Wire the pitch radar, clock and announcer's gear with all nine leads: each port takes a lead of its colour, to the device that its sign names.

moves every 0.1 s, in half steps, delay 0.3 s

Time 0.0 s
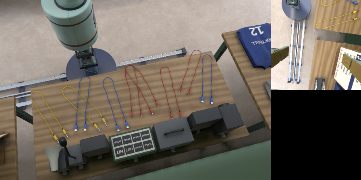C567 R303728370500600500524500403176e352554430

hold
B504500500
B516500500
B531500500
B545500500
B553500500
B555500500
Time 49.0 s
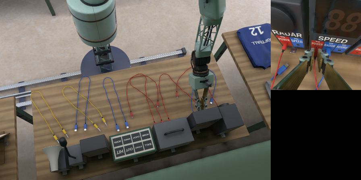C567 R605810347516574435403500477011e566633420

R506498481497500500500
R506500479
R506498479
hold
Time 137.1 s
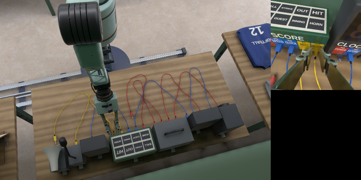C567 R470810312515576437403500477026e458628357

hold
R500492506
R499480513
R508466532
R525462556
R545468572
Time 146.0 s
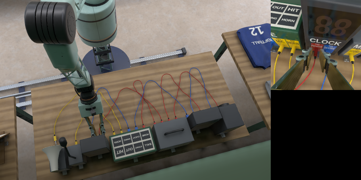C567 R449808308515576437403500477026e436626357

R388496498
R386500493
R386500493
R385500495
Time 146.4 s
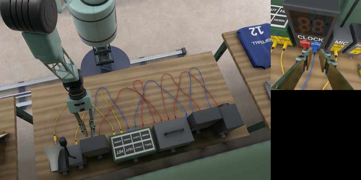C567 R433802311515576437403500477026e420619361

R385500495500502500500
R387502496
R395508496501502501500
R408516497
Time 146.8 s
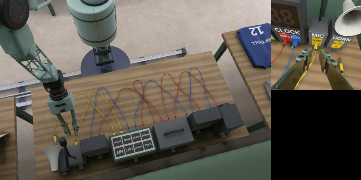C567 R409802310516576437403500476026e397620366

R431522499
R455524499
R479516499
R493506499
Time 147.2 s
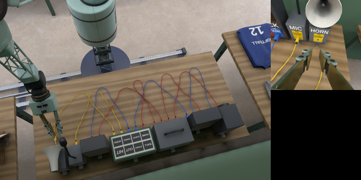C567 R387804309516577438403501477026e379621372

hold
R500500500
hold
R499508499500498500500
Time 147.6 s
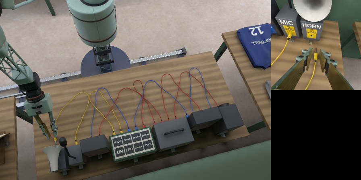C567 R381807309515577438403501477026e374625373

R499524499500496500500
R497538497500494500500
R497546497500494500500
R497540497
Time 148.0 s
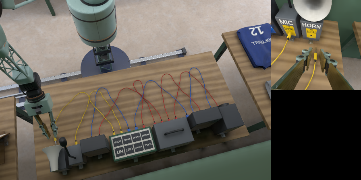C567 R381807309515577438403500477026e374625373

R499532499500498500500
R500516500
R500508500
hold
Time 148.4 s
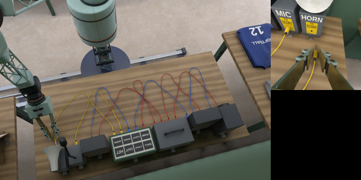C567 R380816308518577438404500473026e371634371

hold
R500500500500500500474
hold
hold
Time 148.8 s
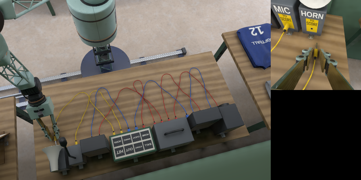C567 R380819308518577438404500473026e370636370

hold
hold
hold
hold
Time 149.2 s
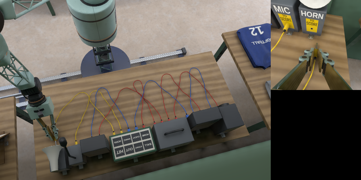C567 R380819308518577438404500473013e370636370

hold
R500488500
R503472500
R510452498500502500500
R521444492500504500500
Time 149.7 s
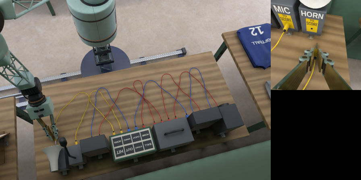C567 R380818308518577438404500473012e370636370

R536462484501504501500
R543490480501504501500
R536510482500504500500
R521514489
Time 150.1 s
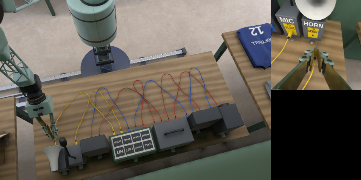C567 R383809307516576438403500475012e374628372

R510508495
hold
hold
hold
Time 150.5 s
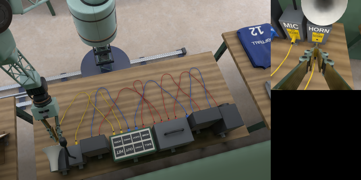C567 R390810304515577438403500477012e382627368

hold
R502500489
R503500476
R505500474
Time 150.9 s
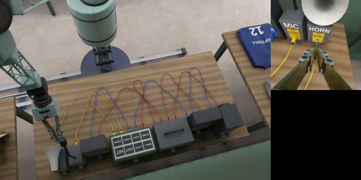C567 R390810304515577438403500476012e382628368

R505498480
R506498481
R506500479
R505500486
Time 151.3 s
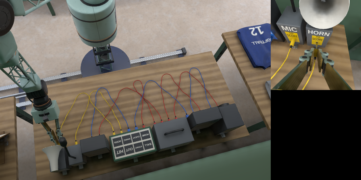C567 R390810300515577438403500476012e383628367

hold
R501500496
hold
hold
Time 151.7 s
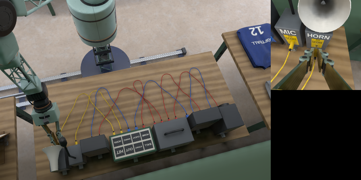C567 R391810297515577438403500477012e386628366

R502500489
R505500480
R506500476
R507500474
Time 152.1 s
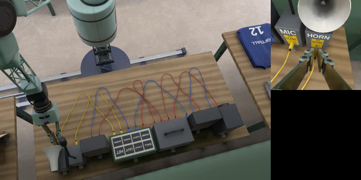C567 R391810297515577438403500476012e385628366

R509498467
R510500463
R506500473
R505500480
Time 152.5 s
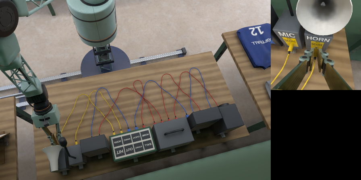C567 R392810294515578439403500477012e387628366

R502500491
R499500501
R500500503
R500500503
